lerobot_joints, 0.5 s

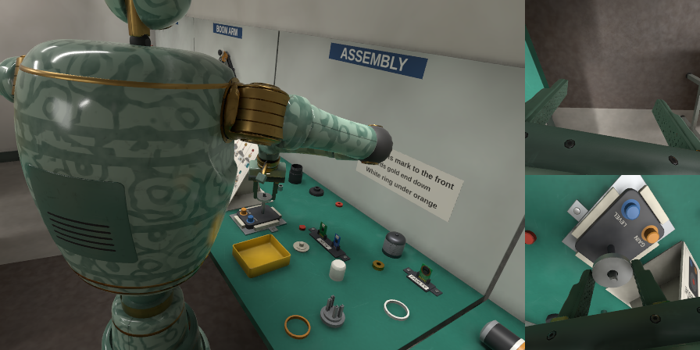R joints 71 53 -95 125 79 -88 89, 385 -196 95, 20 5 -98, -25 97 0, 49. L joints 71 76 -74 112 114 -103 91, 401 400 180, 0 1 -100, -42 91 1, 110. Torso joints 372. Base. Camera -535 -384 623, 88 19 -44, 25 -97 8
{"right_j1.pos": 71.4, "right_j2.pos": 52.5, "right_j3.pos": -94.5, "right_j4.pos": 125.0, "right_j5.pos": 79.1, "right_j6.pos": -88.1, "right_j7.pos": 89.4, "right_grip.pos": 44, "left_j1.pos": 71.2, "left_j2.pos": 76.4, "left_j3.pos": -74.0, "left_j4.pos": 111.6, "left_j5.pos": 113.8, "left_j6.pos": -102.8, "left_j7.pos": 91.4, "left_grip.pos": 100, "t1.pos": 372.2, "forward.pos": 0.0, "left.pos": 0.0, "turn_left.pos": 0.0}

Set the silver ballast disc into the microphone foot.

{"right_j1.pos": 69.8, "right_j2.pos": 52.1, "right_j3.pos": -94.8, "right_j4.pos": 123.9, "right_j5.pos": 76.9, "right_j6.pos": -86.7, "right_j7.pos": 88.9, "right_grip.pos": 39, "left_j1.pos": 71.2, "left_j2.pos": 76.4, "left_j3.pos": -74.1, "left_j4.pos": 111.6, "left_j5.pos": 113.8, "left_j6.pos": -102.7, "left_j7.pos": 91.4, "left_grip.pos": 100, "t1.pos": 372.2, "forward.pos": 0.0, "left.pos": 0.0, "turn_left.pos": 0.0}
